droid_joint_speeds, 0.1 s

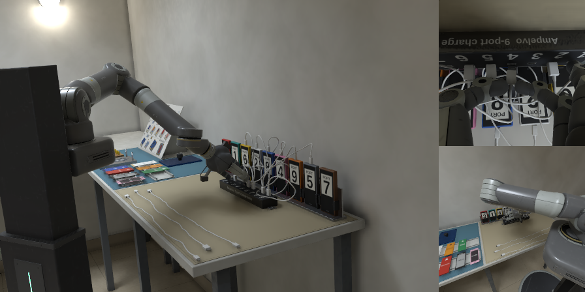R joints -22 78 -59 125 -5 -66 10, 575 -325 70, 65 -39 -65, 58 81 9, 8, tips 0 -17 158, 30 94 177, 0 14 161, -30 94 177. Torso joints 869. Base. Camera -991 -1081 537, 86 47 -19, 46 -88 -7

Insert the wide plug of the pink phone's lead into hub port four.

[0.09, -0.04, 0.06, -0.01, -0.02, -0.08, 0.05, 1.00, 0.000, 0.000, 0.000, 0.000, 0.000, 0.000, 0.000, 0.000, 0.000, 0.000, 0.000, 0.000, 0.000, 0.000, 0.000, 0.00]
